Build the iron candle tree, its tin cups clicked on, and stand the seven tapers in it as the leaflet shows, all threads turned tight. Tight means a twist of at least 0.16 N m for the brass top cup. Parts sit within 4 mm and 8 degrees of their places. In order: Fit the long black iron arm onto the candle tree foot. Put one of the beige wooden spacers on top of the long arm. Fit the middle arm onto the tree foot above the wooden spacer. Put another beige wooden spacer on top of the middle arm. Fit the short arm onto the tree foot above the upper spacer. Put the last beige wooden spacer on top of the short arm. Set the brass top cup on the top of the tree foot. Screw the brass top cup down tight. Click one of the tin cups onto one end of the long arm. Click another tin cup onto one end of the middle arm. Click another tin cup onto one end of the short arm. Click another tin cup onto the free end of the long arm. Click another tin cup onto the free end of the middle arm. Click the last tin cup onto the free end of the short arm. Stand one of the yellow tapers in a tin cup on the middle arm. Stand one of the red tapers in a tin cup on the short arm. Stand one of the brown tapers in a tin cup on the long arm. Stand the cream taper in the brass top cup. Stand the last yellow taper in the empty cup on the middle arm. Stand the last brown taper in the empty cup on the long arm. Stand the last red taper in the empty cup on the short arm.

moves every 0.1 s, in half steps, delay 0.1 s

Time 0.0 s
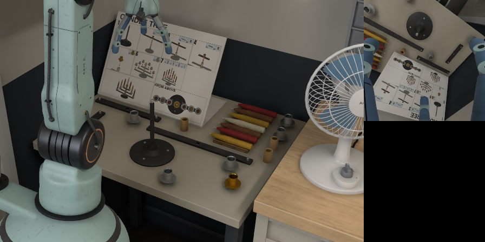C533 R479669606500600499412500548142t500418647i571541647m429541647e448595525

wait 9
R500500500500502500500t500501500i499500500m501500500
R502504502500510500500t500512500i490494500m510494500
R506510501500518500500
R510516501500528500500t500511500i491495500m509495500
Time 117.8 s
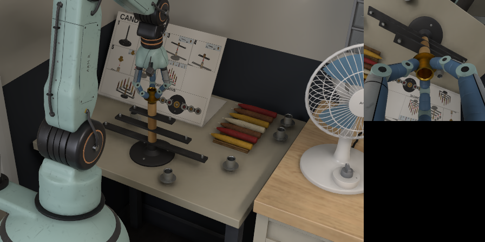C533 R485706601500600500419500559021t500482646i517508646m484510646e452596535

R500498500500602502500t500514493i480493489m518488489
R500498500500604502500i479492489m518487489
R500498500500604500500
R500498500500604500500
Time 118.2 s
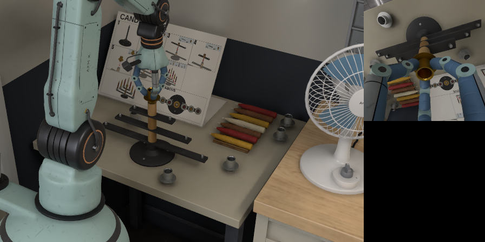C533 R485706601500600500485500599021t500482646i517509646m485510646e452596535

R502498500502604500500
R502498500502604500500
R502498500500604502500
R502498502500604502500
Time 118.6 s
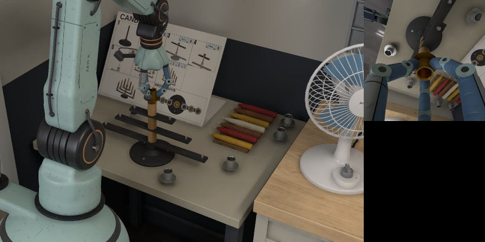C533 R485706601500600500559500581021t500482646i517509646m485510646e452596535

R502498502500604500500
R500498500500604500500
R502498500502602500500i479494489
R502498500502606500500
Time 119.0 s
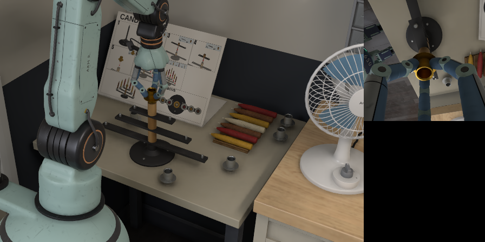C533 R485706601500600500599500516021t500482646i517508646m485509646e453596535

R502498500500604500500
R502498500500604502500
R502498500502602502500
R502498500500604500500
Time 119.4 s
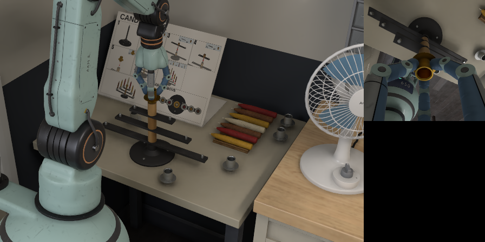C533 R485706601500600500581500441020t500481646i516509646m484509646e452596535

R502498500500606500500
R502498500500604500500
R502498500500604500500
R502498500500598500500i481492490m518488489
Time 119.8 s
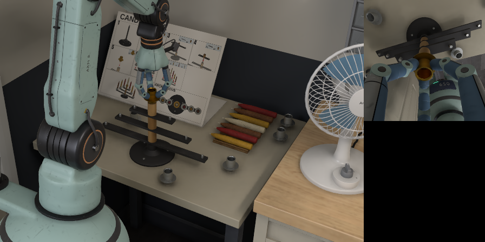C533 R485706601500600500516500401020t500482646i515510646m484509646e452596535

R502498500500560500500
R500498500500520500500
hold
Ri482491489
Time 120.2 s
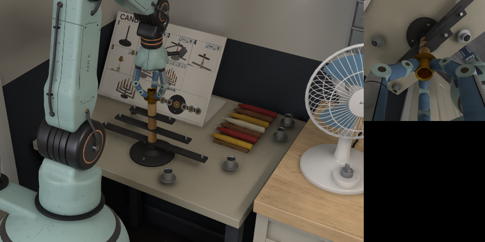C533 R485706601500600500479500402021t500482646i515510646m483509646e453596535

hold
Rt500513494i485492492m516490491
R502496500t500510495i488494494m513491493
hold
Rt500511495i487494493m514491492
Rt500513494i485492491m516490490
Rt500515493i483491490m518489489
Ri482490489m519488488
Rt500508496i491495495m510494495
Rt500499500i500500501m500500501
Rt500497500i502501500m498501500
Rt500496500i504502500m497502500
Rt500492500i507504499m493504499
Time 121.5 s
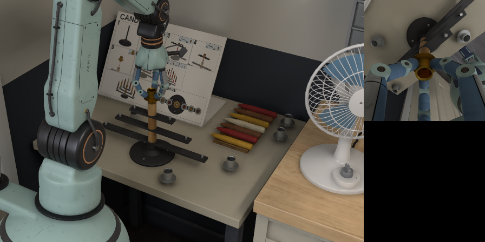C533 R485706601500600500479500402024t500480646i517510647m481510648e452596535

Ri507504500m493505499
Rm495504499
Rm498502500
R500500500500476500500
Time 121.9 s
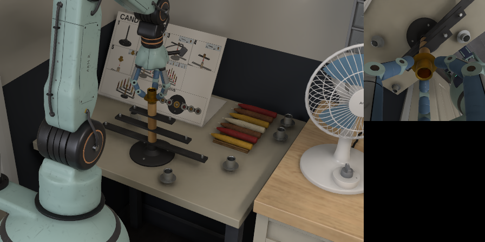C533 R485705601500600500479500402039t500472646i523514646m475514646e452596535

R500500500500432500500
R500502500500402500500
R500502500500394498500
R500500500500390498500
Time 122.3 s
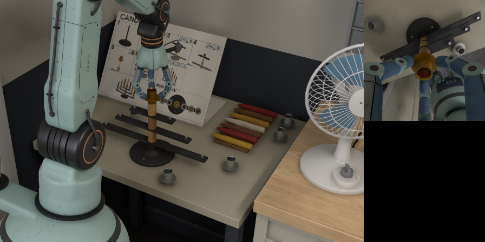C533 R485706601500600500522500402041t500472646i524515646m475515647e452596535

R500498500500392500500
R500500500500392500500
R500500500500390500500
R500500500500390500500
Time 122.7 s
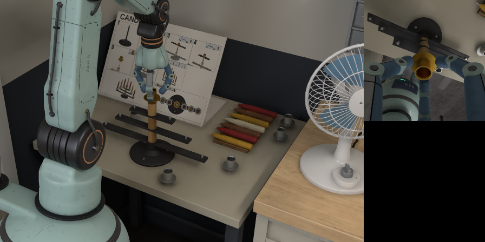C533 R485706601500600500587500451041t500472646i524515646m475515647e452596535

R500500500500390500500
R500500500500392498500
R500500500500390498500
R500500500500390500500
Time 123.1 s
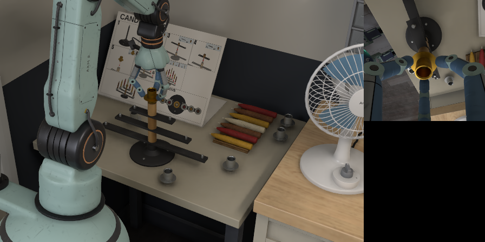C533 R485706601500600500595500530041t500472646i524515646m475515647e452596535

R500500500500392500500
R500500500500392498500
R500500500500390498500
R500500500498390498500
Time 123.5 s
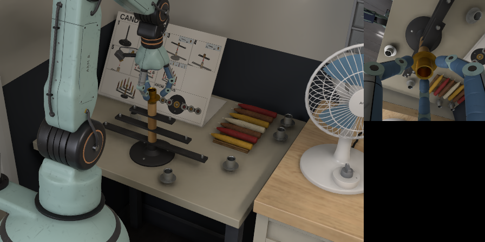C533 R485706601500600500542500591041t500472646i524515646m475515647e452596535

R500500500498392500500
R500500500500392500500
R500500500500390500500
R500500500500392498500
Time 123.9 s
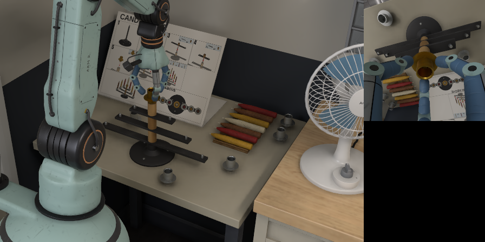C533 R485706601500600500462500592041t500472646i524515646m475515647e452596535

R500500500500390498500
R500500500500392498500
R500500500500392500500
R500500500500390500500
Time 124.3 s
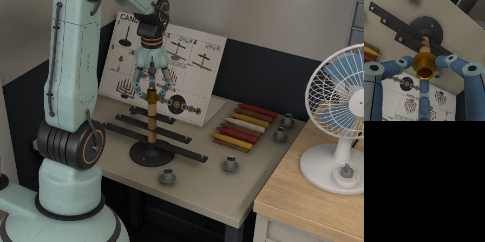C533 R485706601500600500407500536041t500472646i524515646m475515647e452596535

R500500500500392498500
R500500500500392498500
R500500500500392498500
R500500500500416500500
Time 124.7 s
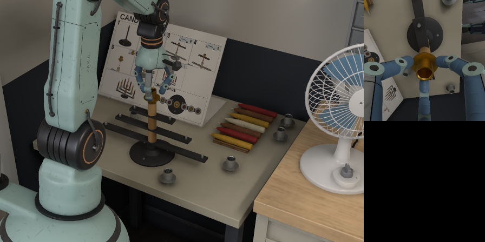C533 R485706601500600500411500455041t500472646i524515646m475515647e452596535

R500500500500458500500
hold
hold
Rt500504500i497497500m504498500
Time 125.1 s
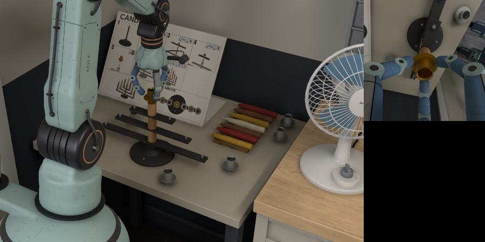C533 R485706601500600500434500425041t500472646i524515646m475515647e452596535

hold
Rm504498500
Rt500504500i496498500m504497500
Rt500504500m504497500
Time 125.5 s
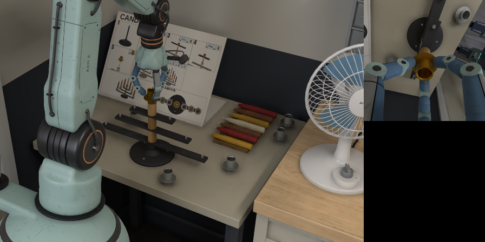C533 R485706601500600500434500425033t500476646i522512646m478513647e452596535

Ri496498500m504497500
Rt500504500i496498500m504498500
Rt500504500i496498500m502499500
Rt500504500i496498500m500500499
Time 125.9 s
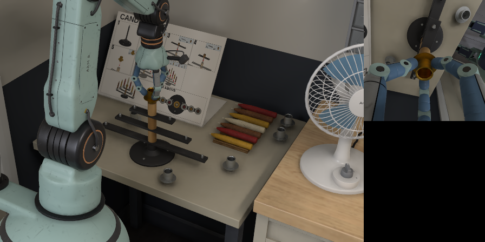C533 R485706601500600500434500425025t500480646i518510646m481510647e452596535

Rt500503499i495497498m507496497
Rt500511494i484491491m518490490
Rt500515492i480488487m523487487
R500500500500522500500
R500498500500564500500m521489488
R500498500500592500500i481490489
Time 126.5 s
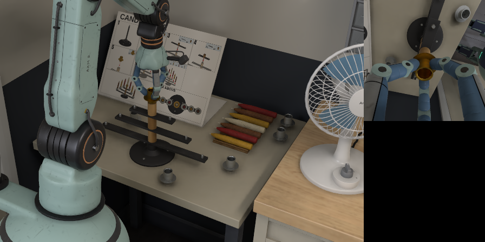C533 R485706601500600500429500429020t500482646i516509646m483510646e452596535

R502498500500600502500t500515492i479490487m520487487
R502498500500602502500i478491487m520486488
R500498500500602500500t500517491i475489485m522484485
R500498500500602500500t500519489i473487482m525483482
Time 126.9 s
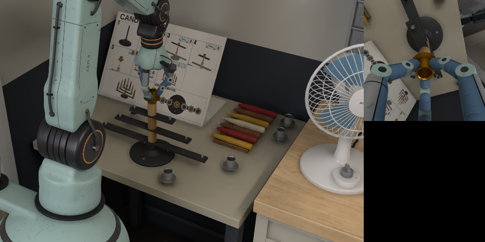C533 R485706601500600500400500494020t500483645i517508646m484510646e452596535

R500498500500602500500t500520489i472487481m526482482
R502498500500602502500
R502498500500602502500m525482482
R500498500500602500500
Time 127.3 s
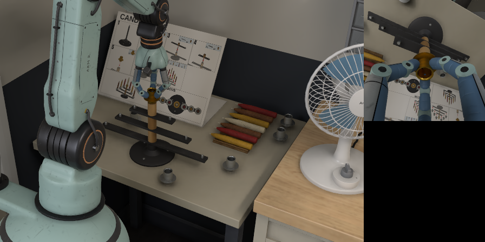C533 R485706601500600500424500565020t500483645i517508646m485510646e452596535

R500498500500600500500
R502498502500602500500
R502498502500604500500
R502498500502600500500i471488481
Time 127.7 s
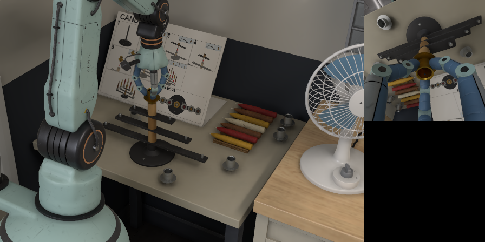C533 R485706601500600499491501600020t500483645i517508646m485510646e452596535

R502498500502602502500
R502498502500602502500
R502498502500602500500
R502498500500602500500
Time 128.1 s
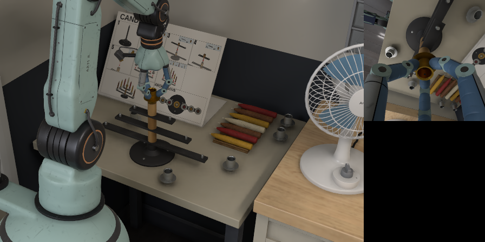C533 R485706601500600500562501579020t500482645i517508646m485510646e453596535

R502498500502600500500
R502498500502602500500i470489481m524482483
R502498500500602500500
R502498500500602502500
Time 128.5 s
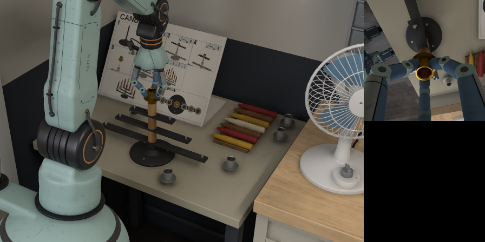C533 R485706601500600500599500514020t500482645i516508646m485509646e452596535

R502498500500604502500i469491481m522480483
R502498500500580500500
R504496502500540500500i467495480m518476483
R502498498500510500500t501521488i468498481m518473482
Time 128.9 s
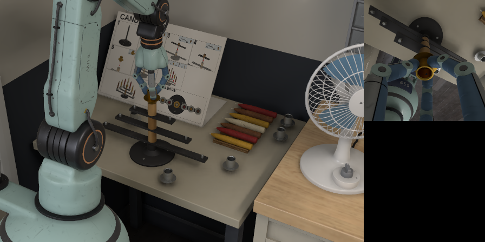C533 R485706601500600500585500447019t500482645i517503645m488514646e453596535

Rt501521488i469500482m519472481
hold
R500498496500518500500t501521488i469501483m518470481
R500498496500548500500
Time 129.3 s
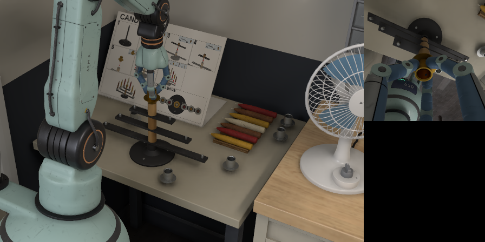C533 R485706602500600500582500443019t500482645i516502645m487514646e453596535

R500498496500550500500t501521488i469503483m517468481
R500498496500528500500
Rt501522488i469505484m515465480
Rt501522488i470507485
